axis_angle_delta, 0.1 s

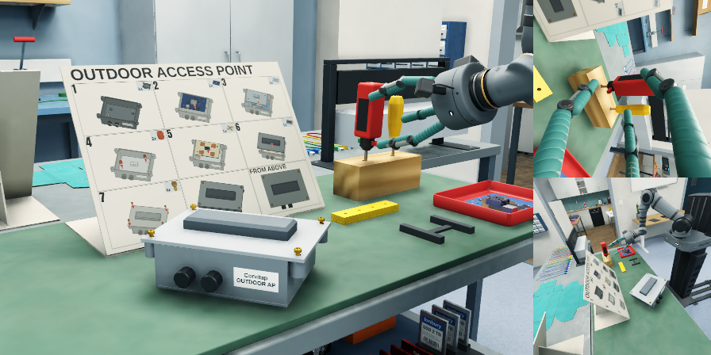R 619 -116 174, 95 -1 -33, 29 47 83, 89. Camera -75 696 314, 77 -59 -24, -60 -80 1

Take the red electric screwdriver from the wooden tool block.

position: 0.6 -1.2 0.2; rotation: -0.39 -0.87 0.31 4.8
